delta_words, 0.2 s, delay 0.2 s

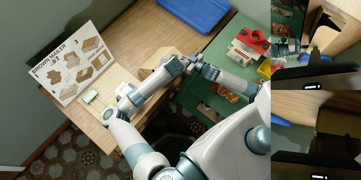R 231 1105 663, -74 25 63, -65 2 -76, 2. L 204 1027 567, 13 81 57, -98 1 22, 0. Base. Camera 2069, 1 93 36, 100 -1 0

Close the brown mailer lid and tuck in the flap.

R down 3 tipnear 1 tipright 1 close 2 L right 1 up 7 near 1 tipaway 0 B500500500
